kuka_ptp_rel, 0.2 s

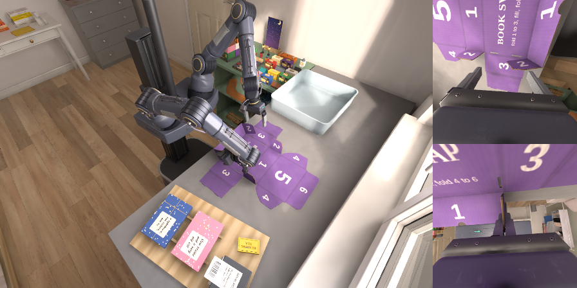R joints -5 71 -2 69 -4 96 19, 398 -114 66, -82 5 -58, -6 -100 0, 2. L joints -4 35 11 115 -55 34 -37, 457 132 128, 23 -1 -97, -97 7 -23, 102. Torso joints 515. Base. Camera 815 -617 953, -41 47 -78, 79 61 -5

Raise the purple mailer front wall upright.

R: PTP_REL {A1 0.02, A2 0.09, A3 0.00, A4 -0.15, A5 -0.01, A6 0.08, A7 -0.02}
R: GRIP(0.0)
L: PTP_REL {A1 0.02, A2 0.09, A3 0.01, A4 -0.10, A5 0.03, A6 0.03, A7 -0.06}
SET_base({forward 1.3, left -0.3, turn_left -0.01})
